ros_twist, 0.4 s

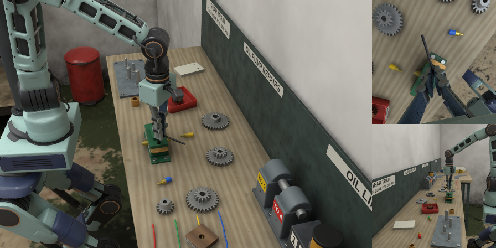R 385 -123 98, 0 0 -100, -60 -80 0, 4. Base. Camera 387 -1051 814, 6 80 -60, 100 -8 0

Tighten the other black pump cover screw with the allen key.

twist: {linear: {x: 0.001, y: 0.001, z: 0.000}, angular: {x: 0.01, y: 0.02, z: 0.18}}
gripper: {position: 0.000}
cmd_vel: {linear: {x: 0.000, y: 0.000}, angular: {z: 0.000}}
